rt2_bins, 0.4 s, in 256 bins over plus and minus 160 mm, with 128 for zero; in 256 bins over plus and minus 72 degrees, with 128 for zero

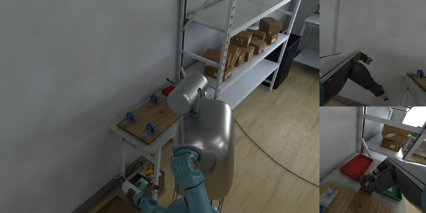R 288 -677 132, 42 -22 -88, -47 -88 -1, 6, tips 15 33 123, 16 63 124, 7 45 62. L 362 183 162, 33 -82 -47, -91 -13 -40, 96, tips 15 12 123, 21 -106 124, 4 -106 125. Base. Camera 12 957 1316, 19 -76 -63, -97 -24 0

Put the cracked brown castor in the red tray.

0 136 60 127 126 124 124 255 128 128 128 128 128 128 128 128 128 128 128 128 128 128 128 0 128 128 128 128 128 128 128 128 128 128 128 128
